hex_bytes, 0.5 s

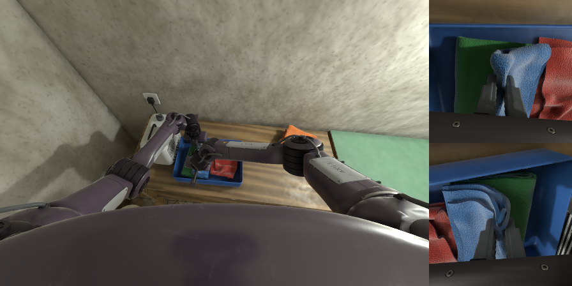R -96 768 301, -21 95 25, -97 -23 9, 10. L -83 769 422, 10 100 2, 98 -9 -16, 9. Base. Head 0 60. Camera 854, 0 87 50, 100 0 0

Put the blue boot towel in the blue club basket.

83D8CA930800800800F2A7E96F08DF8618157FAF51800800800800800
